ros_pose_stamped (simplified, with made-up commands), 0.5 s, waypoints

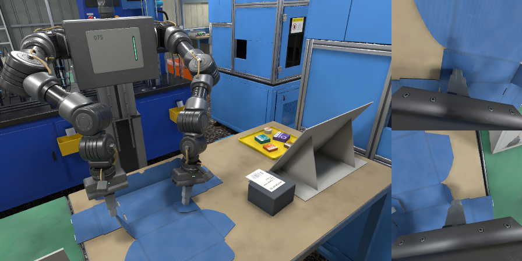R 638 -181 96, 11 0 -99, 6 -100 1, 0. L 622 60 20, 8 -24 -97, 5 -97 24, 0. Base. Camera 1286 -211 633, -81 39 -43, 45 89 -4
right_pose: {position: {x: 0.6375, y: -0.1812, z: 0.0956}, orientation: {x: 0.998, y: 0.032, z: 0.053, w: 0.004}}
right_gripper: {position: 0.0000}
left_pose: {position: {x: 0.6218, y: 0.0598, z: 0.0200}, orientation: {x: 0.992, y: 0.030, z: 0.036, w: 0.121}}
left_gripper: {position: 0.0000}
base: {forward: 0.0000, left: 0.0000, turn_left: 0.000}

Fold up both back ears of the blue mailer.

right_pose: {position: {x: 0.6360, y: -0.1424, z: 0.0683}, orientation: {x: 0.997, y: 0.036, z: 0.051, w: -0.043}}
left_pose: {position: {x: 0.6230, y: 0.0601, z: 0.0141}, orientation: {x: 0.992, y: 0.031, z: 0.038, w: 0.121}}
base: {forward: 0.0002, left: 0.0000, turn_left: 0.000}
